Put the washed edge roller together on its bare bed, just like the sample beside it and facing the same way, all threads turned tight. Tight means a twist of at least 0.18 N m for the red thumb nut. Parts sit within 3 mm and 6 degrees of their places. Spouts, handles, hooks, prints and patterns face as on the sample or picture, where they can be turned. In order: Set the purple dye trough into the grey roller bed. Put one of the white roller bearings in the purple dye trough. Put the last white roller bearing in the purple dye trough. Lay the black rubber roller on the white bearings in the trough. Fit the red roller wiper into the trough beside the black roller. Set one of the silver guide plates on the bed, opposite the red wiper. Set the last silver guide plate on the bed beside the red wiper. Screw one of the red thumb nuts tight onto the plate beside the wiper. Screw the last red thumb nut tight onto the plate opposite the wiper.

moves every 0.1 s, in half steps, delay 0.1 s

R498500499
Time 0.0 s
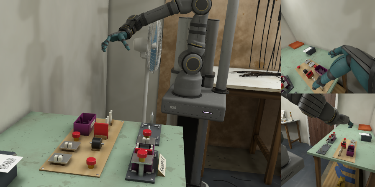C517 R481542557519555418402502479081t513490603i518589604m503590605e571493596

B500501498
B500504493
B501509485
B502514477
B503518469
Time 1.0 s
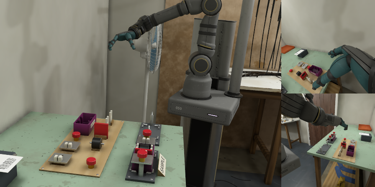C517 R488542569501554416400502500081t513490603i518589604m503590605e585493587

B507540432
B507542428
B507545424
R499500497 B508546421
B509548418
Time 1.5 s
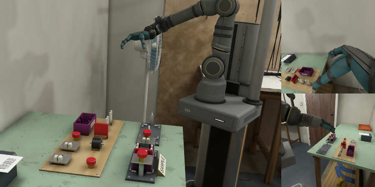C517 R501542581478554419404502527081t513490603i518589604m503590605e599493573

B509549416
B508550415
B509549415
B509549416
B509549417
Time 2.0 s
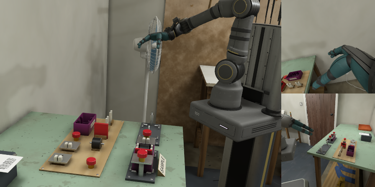C517 R519542590454554430417502556081t513490603i518589604m503590605e610493552

B508548418
B508546420
B508544424
B507543428
B506540432
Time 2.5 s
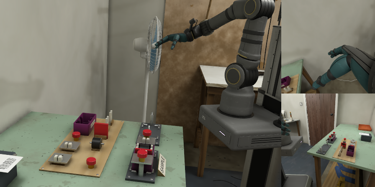C517 R537542593436554446437502577081t513490603i518589604m503590605e613493531

B506537437
B505533443
B504530449
B504526455
B503523462
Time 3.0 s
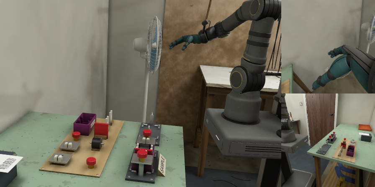C517 R550542592427554459453502588081t513490603i518589604m503590605e613493518

B502518469
B502514476
B501509484
B501505492
B500504498
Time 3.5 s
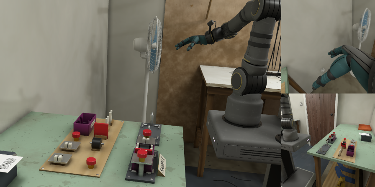C517 R556542591423554466461502592081t513490603i518589604m503590605e611493510

B500511500
B500523501
B500535501
B500545500
B500553500
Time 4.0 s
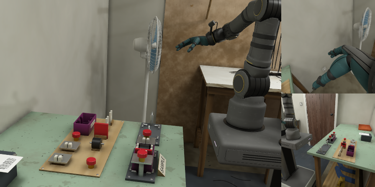C517 R555542580423554466461502592081t513490603i518589604m503590605e610493501

B500559500
B500564501
B500566501
B500567500
B500565500
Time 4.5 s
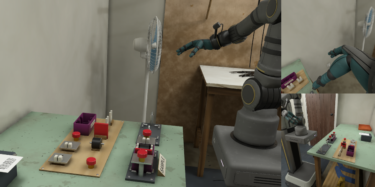C517 R552542547423554466461502592081t513490603i518589604m503590605e607493469

B500561500
B500555501
B500547500
B500538500
B500527500
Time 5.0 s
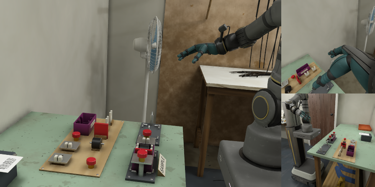C517 R549542517423555466461502592081t513490603i518589604m503590605e605493438

B500516500
hold
hold
hold
hold
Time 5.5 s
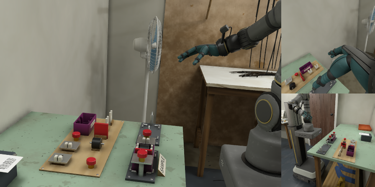C517 R549542512423554466461502592081t513490603i518589604m503590605e604493430

hold
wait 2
R498500503
R496502509
R495506521497500501500
R493514534496502502500
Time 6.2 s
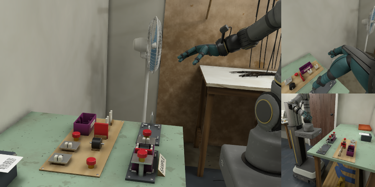C517 R548542512423554466461502592081t513490603i518589604m503590605e604493431

R492522548494502501500
R489534563496502499500
R485546575496502495500
R480560583498504489500e453514589
R474574587501502481500e433522590
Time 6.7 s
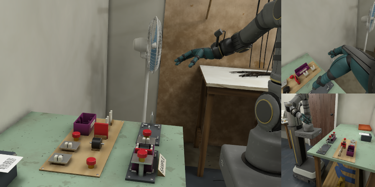C517 R547549525423554465462506592081t513490603i518589604m503590605e599493446

R465584590506500473500e410534586
R456592589513498463500e388546578
R445588584522492454500e373558561
R429578572531484448500e361570540
R408562560541476443500e352580515
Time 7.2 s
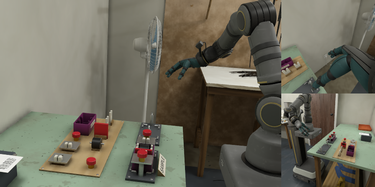C517 R539567542440574468460507592081t513490603i518589604m503590605e578503461

R382542541552466441500e351590488
R353522516561456440500e356598459
R325504487565448440500e366604437
R303492452567440444500e381608419
R286486416569434448500e400606405
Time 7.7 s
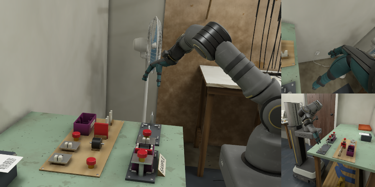C517 R512572546483598492435495576081t513490603i518589604m503590605e550522455

R281486381568430454500e419604399
R287490354564428459500e440602393
R304498337558432465500e457592400
R332508331550436469500e473582409
R361514339543444473500e485568422
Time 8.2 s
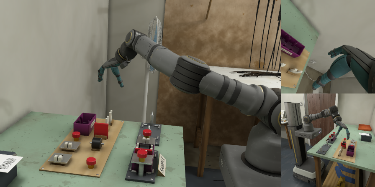C517 R475571524505596529408493539081t513490603i518589604m503590605e538538439

R394516362534454479500e495556436
R425514393525466485500e497540454
R454510432515478493500
R478506465
R492502487503496499500
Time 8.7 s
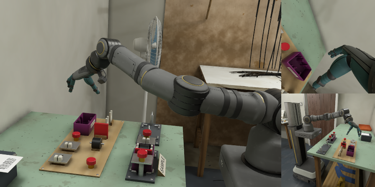C517 R456573501506587549401500512081t513490603i518589604m503590605e536549426

hold
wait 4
R502498504
hold
hold
hold
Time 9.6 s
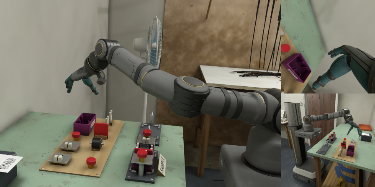C517 R456573500506587550401500511081t513490603i518589604m503590605e537549426

hold
R500506500
R500520500e500522500
R500540500e500542500
R501556503e500558500
R501564503e500560500
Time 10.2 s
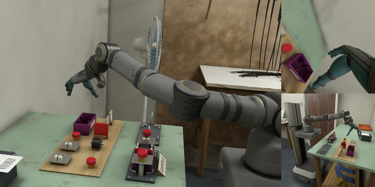C517 R456578500506587550401500511081t513490603i518589604m503590605e536554426

R501564503e500560500
R500560500e500560500
R500548500e501556503
R500530500e502538501
hold
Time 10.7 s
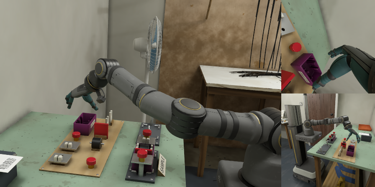C517 R456590501506587550401500511081t513490603i518589604m503590605e536566426

hold
hold
hold
R502508504t500504501i500496501m500496500
R502516508m500495500
R502534518t500504501i500495501m500495500
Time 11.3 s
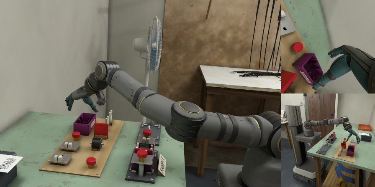C517 R456591501506587550401500512081t513491604i518587605m503588605e536566426

R502548526t500506500i500494500m500495500
R503558531m500495500
R503558531t500505501i500498500m500498500
R504550529t500517501i500490501m500494500e498524513
R503540524t500501500i500499500m500499500e499522512
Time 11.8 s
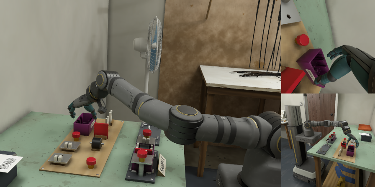C517 R457600506506587550401500512070t513499605i518580605m503581605e536569428

R502530518t500498499i500501500m500499500
R501522513t500492499i500505499
hold
Rt500498500
hold
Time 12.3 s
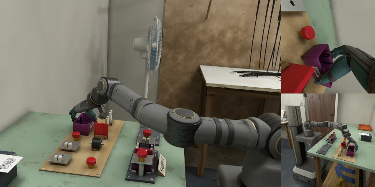C517 R457606509506587550401500511069t513499605i518580605m504580605e536572430

hold
Rt500502500i500496500m500497500
Rt500508500i500491500m500492500
Rt500511500i500488500m500488500
Rt500510500i500494500m500495500
Rt500499500i500499500
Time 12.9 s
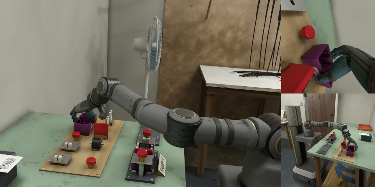C517 R457606509506587550401500512055t513504605i518572605m504572605e536572430

Rt500507500i500495500m500499500
Rt501515499i500490499m500495499
Rt501522498i500486499m500493499
Rm500493499
R502492501t501522498i499485499m500491499
R502482501
R502466501m500492499
R502452501
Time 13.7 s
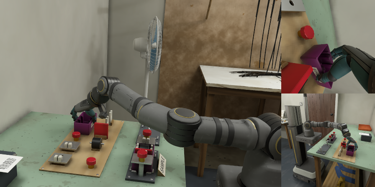C517 R457604509506587550401500511053t513505605i518570605m503571605e536572430

R507434500
R516422501
R532424500e506464487
R549434502e508470474
R571456503e509476458
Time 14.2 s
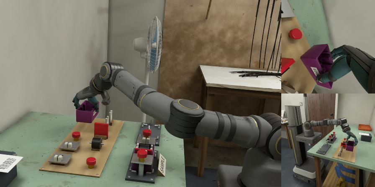C517 R461590509506587550401500511053t513505605i517570605m503571605e537565429

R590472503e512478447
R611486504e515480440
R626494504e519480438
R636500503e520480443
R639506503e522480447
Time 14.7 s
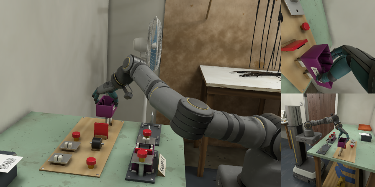C517 R482587510505587550401499511053t513505605i517570605m503571605e540561417

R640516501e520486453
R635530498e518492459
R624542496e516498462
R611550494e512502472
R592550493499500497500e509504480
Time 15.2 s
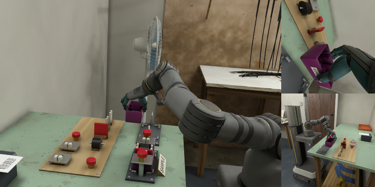C517 R506591509505586550401499511053t513505605i517570605m503571605e543559410

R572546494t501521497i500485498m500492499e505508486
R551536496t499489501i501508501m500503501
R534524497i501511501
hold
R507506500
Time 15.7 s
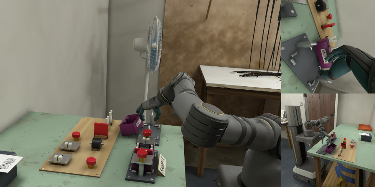C517 R519599508506587550401500511038t513515605i518565605m503567605e544560407

Rt500498500
hold
hold
R500492500t500494500i500506500m500505500
R497484501t500489500i500511500m500511500
R490476500499502497500t500487500i500513500m500513500
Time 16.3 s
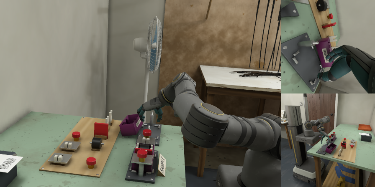C517 R519599508506587550401500511053t512507605i518572605m503572605e544560407

R481470499500504493500
R465472498499506487500
R451478498500508483500
R433486498498510479500
R422494497497514476500e483526522
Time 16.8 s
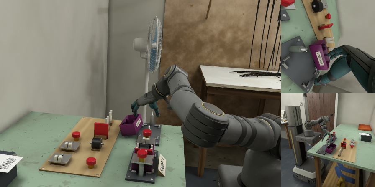C517 R514594508514586549401507514071t512497605i518581605m503581605e544560407

R416498496497514476500e480530530
R417502497497512476500e479530534
R432502497497508483500
R451502498
R471502500499502497500
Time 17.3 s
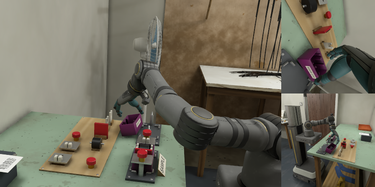C517 R499594507531584545405523522071t512497605i518581605m503581605e540564412

hold
R494500501
hold
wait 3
R504506505499500497500
R505516511
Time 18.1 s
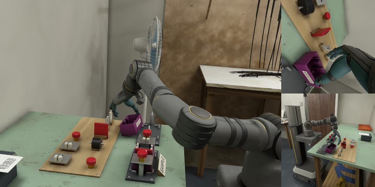C517 R496594507531584545405524522071t512497605i518581605m503581605e540565414

R511534520497502493500
R515546525496502492500
R516548526496502492500
R516542523
R512532518e495516511
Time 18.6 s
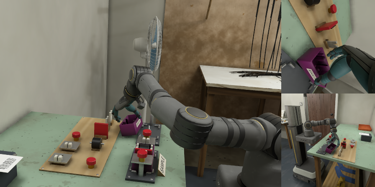C517 R499602511536583543407528523071t512497605i518581605m503581605e538567417

R511524512
hold
hold
hold
hold
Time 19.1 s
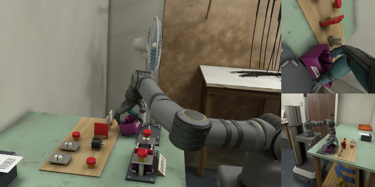C517 R500605512536583543407529523071t512497605i518581605m503581605e538569418

hold
hold
R499500502
hold
hold
R500500500
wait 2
Rt500505500i500494500m500495500
Rt500510500i500488500m500489500
Rt500511500i500488500m500488500
Rt500510500i500495500m500495500
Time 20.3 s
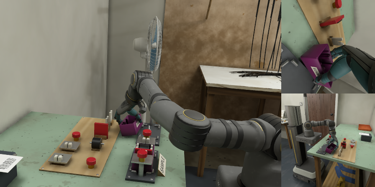C517 R500605512536583543407529523056t512504605i518572605m503573605e538569418

Rt500499500i500499500
Rt501506500i499495500m500498499
Rt501514499i499489499m500494499
Rt501521498i499485499m500493499
hold
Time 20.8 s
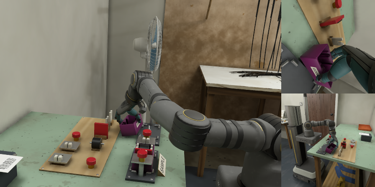C517 R500605512536583543407529523053t513506605i517571605m503572605e538569418

Rt501522498i500485499m500492499
R500494500
R502488497
R506478495502496508500
R511468491505490521500
R520466489506484533500
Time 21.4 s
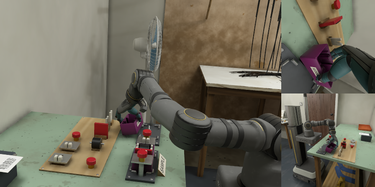C517 R501603512534583543406527522053t513506605i518571605m503571605e538568417

R532470488506482541500e521466459
R546480490506484538500
R557488491505488528500
R566496492503492517500
R573500492502496508500
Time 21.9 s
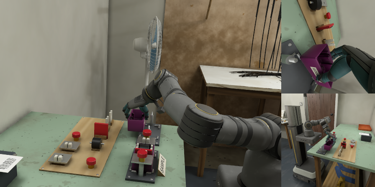C517 R507599510509587549401503512053t513505605i518571605m503571605e542562410

R568502493
R553502493
R535502495
R518502498e499504497
hold
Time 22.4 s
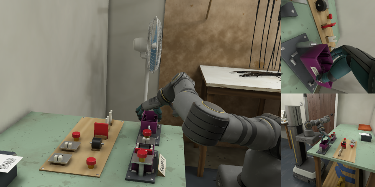C517 R519599508506586550401500511053t513505605i518570605m503571605e544559407

hold
Rt500522497
hold
hold
R499502502496500499500
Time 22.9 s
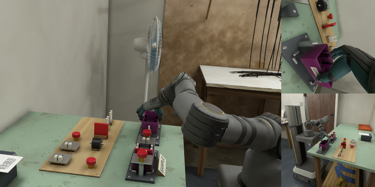C517 R519599508506587550401500511053t512506605i518571605m503571605e544559407

R498506503494498498500
R498510503494498498500
R499512502
R500512500
R500510500
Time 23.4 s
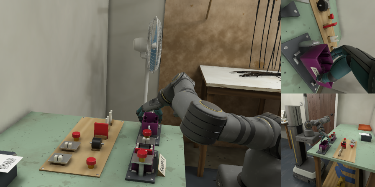C517 R519601508506588547401502510053t512506604i518571605m503571605e544559408

R500510500
R499510502
R499510502
R499510502
R500510500
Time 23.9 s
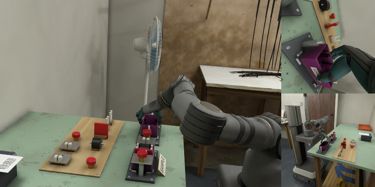C517 R519603508506588547401502510053t512506604i518571605m503571605e543559408

R500510500
R500508500
hold
R500498500
hold
hold
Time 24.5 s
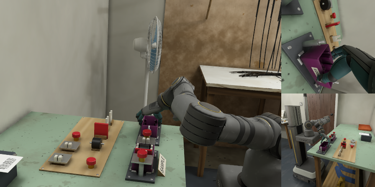C517 R519604508506588547401501510053t511506604i517571605m503571605e543560408

hold
hold
Rt502521498i500485498
R500502500
R500504500
R500506500
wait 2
